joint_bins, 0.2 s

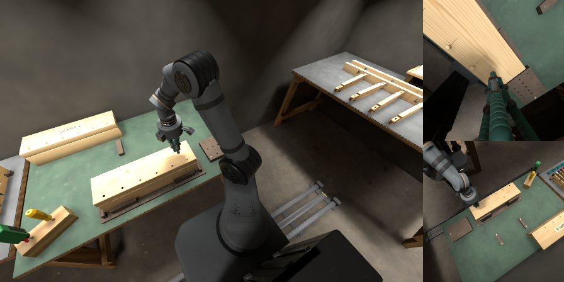R joints 28 -51 27 115 -12 45 -79, 506 52 199, 0 -1 -100, 100 1 0, 8. Torso joints 858. Base. Camera 7 132 866, 55 -30 -78, -48 -88 0

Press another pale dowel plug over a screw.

111 124 128 122 126 135 147 1 128 128 128 128
